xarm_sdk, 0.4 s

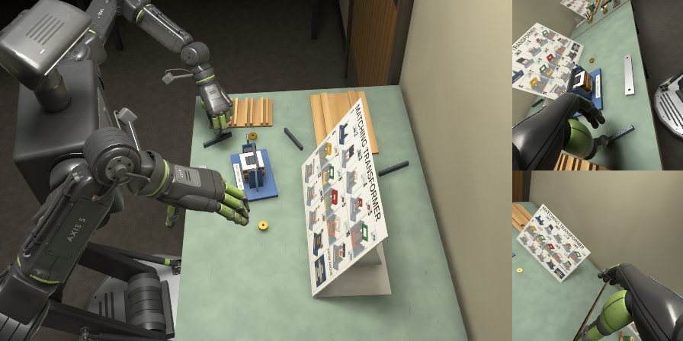R 286 -400 500, 0 0 -100, 100 0 0, 96, tips 15 -12 123, 21 106 124, 4 106 125, -13 107 122, -28 104 102. L 359 227 70, 0 0 -100, -31 95 0, 18, tips 15 -30 124, 24 -63 125, 7 -63 126, -10 -40 66, -21 -39 60. Base. Camera 301 -938 1234, 9 64 -77, 97 -22 -6
right.set_servo_cartesian([286.2, -399.6, 499.7, -180.0, -0.1, 90.0])
right.set_gripper_position(850)
right.move_thumb(14.9, -12.1, 123.1)
right.move_index(21.1, 105.7, 124.2)
right.move_middle(4.0, 106.3, 125.3)
right.move_ring(-12.5, 106.7, 121.6)
right.move_little(-28.2, 104.4, 102.2)
left.set_servo_cartesian([358.8, 227.4, 70.3, -179.9, -0.1, -161.9])
left.set_gripper_position(159)
left.move_thumb(15.1, -30.0, 124.0)
left.move_index(23.8, -63.0, 125.3)
left.move_middle(6.8, -63.0, 125.5)
left.move_ring(-10.2, -40.2, 66.0)
left.move_little(-21.2, -39.4, 59.7)
base.move(0.0, 0.0, 0.0)

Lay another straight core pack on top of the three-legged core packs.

right.set_servo_cartesian([286.1, -399.5, 499.7, -179.9, -0.1, 90.0])
right.move_thumb(14.9, -12.0, 123.1)
right.move_index(21.1, 105.6, 124.3)
left.set_servo_cartesian([357.9, 231.0, 64.9, -179.7, -0.1, -163.4])
left.set_gripper_position(157)
left.move_thumb(15.2, -29.9, 124.0)
left.move_index(23.8, -63.1, 125.3)
left.move_middle(6.8, -63.1, 125.5)
left.move_ring(-10.3, -40.1, 65.5)
left.move_little(-21.7, -39.3, 59.3)
base.move(-0.1, 0.0, 0.0)
